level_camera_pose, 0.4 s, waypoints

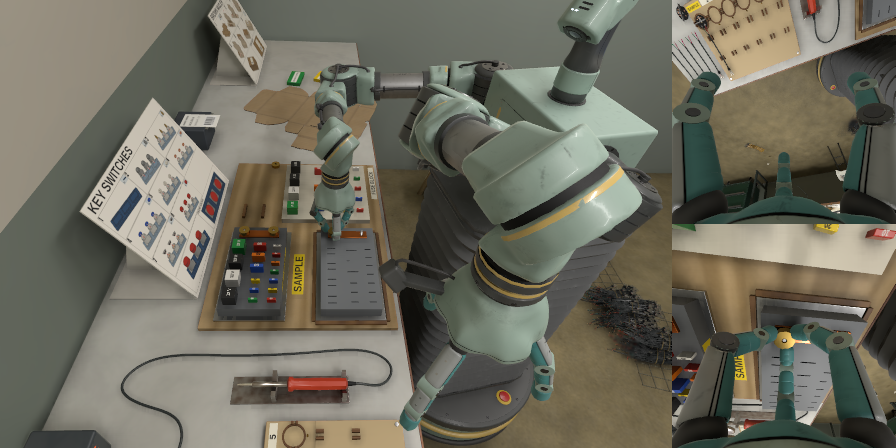R 18 691 688, 0 100 0, 92 0 -39, 19, tips 0 -17 145, 16 8 146, -13 12 145. L 148 401 202, 0 100 0, -21 0 98, 142, tips 0 82 147, 71 -41 147, -71 -41 147. Base. Camera 754, 3 70 72, 100 -4 0
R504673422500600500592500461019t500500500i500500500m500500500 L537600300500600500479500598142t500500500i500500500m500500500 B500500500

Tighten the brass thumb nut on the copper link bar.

R504673422500600500544500410004t500517491i473491483m521481484
